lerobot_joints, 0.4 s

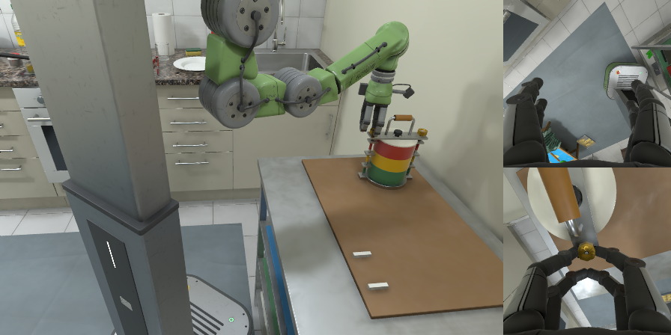R joints 27 -8 81 41 118 150 -111, 476 -397 188, 0 1 -100, -93 -37 0, 19, tips 18 -18 146, 18 17 146, -18 5 142, -18 -5 142. L joints 49 -30 92 54 70 -159 111, 325 477 195, 0 0 -100, 0 -100 0, 126, tips 18 74 147, 18 -74 147, -18 -74 147, -18 74 147. Torso joints 805. Base. Camera -460 -579 629, 70 44 -56, 55 -83 3
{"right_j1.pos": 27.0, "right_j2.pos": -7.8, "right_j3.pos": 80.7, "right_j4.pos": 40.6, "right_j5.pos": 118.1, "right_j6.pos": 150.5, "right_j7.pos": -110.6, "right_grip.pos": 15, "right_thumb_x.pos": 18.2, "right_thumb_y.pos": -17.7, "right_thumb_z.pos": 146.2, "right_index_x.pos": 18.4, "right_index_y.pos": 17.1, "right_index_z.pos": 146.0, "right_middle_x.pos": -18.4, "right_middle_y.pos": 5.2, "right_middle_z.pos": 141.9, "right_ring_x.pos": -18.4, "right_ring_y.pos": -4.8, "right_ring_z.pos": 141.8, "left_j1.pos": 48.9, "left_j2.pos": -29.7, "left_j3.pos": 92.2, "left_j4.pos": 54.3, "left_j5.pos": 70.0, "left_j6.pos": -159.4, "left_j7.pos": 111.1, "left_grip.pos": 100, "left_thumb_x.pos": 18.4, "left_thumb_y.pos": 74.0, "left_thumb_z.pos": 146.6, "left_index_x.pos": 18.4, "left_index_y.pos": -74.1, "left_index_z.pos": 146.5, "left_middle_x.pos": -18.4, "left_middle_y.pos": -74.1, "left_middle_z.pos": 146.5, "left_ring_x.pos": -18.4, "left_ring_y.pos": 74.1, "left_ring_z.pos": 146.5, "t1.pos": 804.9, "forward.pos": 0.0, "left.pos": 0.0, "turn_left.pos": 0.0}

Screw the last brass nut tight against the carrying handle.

{"right_j1.pos": 27.0, "right_j2.pos": -7.5, "right_j3.pos": 80.5, "right_j4.pos": 40.7, "right_j5.pos": 117.7, "right_j6.pos": 151.1, "right_j7.pos": -107.1, "right_grip.pos": 3, "right_thumb_x.pos": 18.3, "right_thumb_y.pos": 9.7, "right_thumb_z.pos": 132.8, "right_index_x.pos": 16.4, "right_index_y.pos": -18.9, "right_index_z.pos": 126.0, "right_middle_x.pos": -18.4, "right_middle_y.pos": -17.7, "right_middle_z.pos": 128.3, "right_ring_x.pos": -18.4, "right_ring_y.pos": 18.0, "right_ring_z.pos": 128.2, "left_j1.pos": 49.0, "left_j2.pos": -29.7, "left_j3.pos": 92.1, "left_j4.pos": 54.5, "left_j5.pos": 70.0, "left_j6.pos": -159.4, "left_j7.pos": 111.0, "left_grip.pos": 100, "left_thumb_x.pos": 18.4, "left_thumb_y.pos": 74.0, "left_thumb_z.pos": 146.6, "left_index_x.pos": 18.4, "left_index_y.pos": -74.1, "left_index_z.pos": 146.5, "left_middle_x.pos": -18.4, "left_middle_y.pos": -74.1, "left_middle_z.pos": 146.5, "left_ring_x.pos": -18.4, "left_ring_y.pos": 74.1, "left_ring_z.pos": 146.5, "t1.pos": 805.4, "forward.pos": 0.0, "left.pos": 0.1, "turn_left.pos": 0.0}
